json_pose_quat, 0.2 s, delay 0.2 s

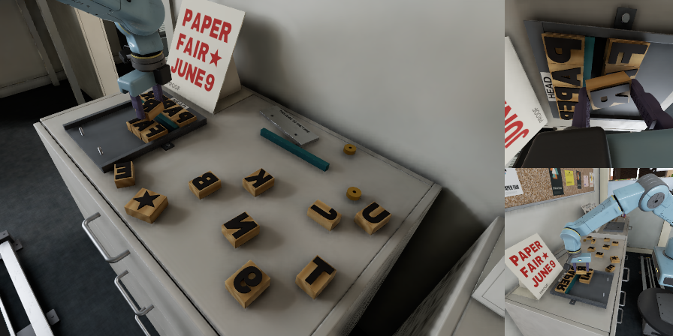R 599 334 63, 0 -1 -100, -95 -30 0, 51. Base. Camera 305 -266 434, 53 52 -67, 71 -70 2
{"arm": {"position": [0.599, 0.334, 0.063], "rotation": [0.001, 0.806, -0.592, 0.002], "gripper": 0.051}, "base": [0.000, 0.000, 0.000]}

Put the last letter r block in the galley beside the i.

{"arm": {"position": [0.576, 0.385, 0.052], "rotation": [0.002, 0.711, -0.703, -0.001], "gripper": 0.043}}
